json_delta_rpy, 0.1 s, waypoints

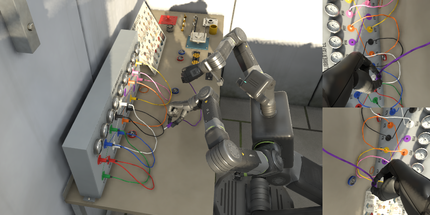R 495 -213 150, 36 -61 -71, 76 63 -16, 3, tips 13 35 124, 16 59 126, 7 46 62, -10 43 56, -22 42 51. L 522 107 150, 40 53 -75, -75 66 6, 3, tips 13 -34 124, 16 -58 125, 7 -45 62, -10 -43 56, -22 -42 51. Base. Camera 400 1030 1182, 13 -69 -71, -98 -18 0

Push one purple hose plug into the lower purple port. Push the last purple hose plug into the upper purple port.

{"right": {"position": {"x": 0.0, "y": 0.3, "z": -0.4}, "rotation": {"roll": 0.1, "pitch": 0.1, "yaw": -0.1}, "grip": 0.00, "thumb": {"thumb_x": 1.9, "thumb_y": 13.7, "thumb_z": -4.6}, "index": {"index_x": 2.0, "index_y": -13.0, "index_z": -4.1}, "ring": {"ring_x": -0.4, "ring_y": -0.4, "ring_z": 0.0}, "little": {"little_x": 0.5, "little_y": -0.3, "little_z": 0.3}}, "left": {"position": {"x": 0.3, "y": 0.1, "z": -0.1}, "grip": 0.00, "thumb": {"thumb_x": 1.5, "thumb_y": -12.9, "thumb_z": -3.9}, "index": {"index_x": 1.8, "index_y": 12.7, "index_z": -4.6}, "ring": {"ring_x": 0.7, "ring_y": 0.8, "ring_z": 0.8}, "little": {"little_x": 0.7, "little_y": 0.9, "little_z": 0.5}}, "base": {"forward": -0.3, "left": 0.9, "turn_left": 0.0}}
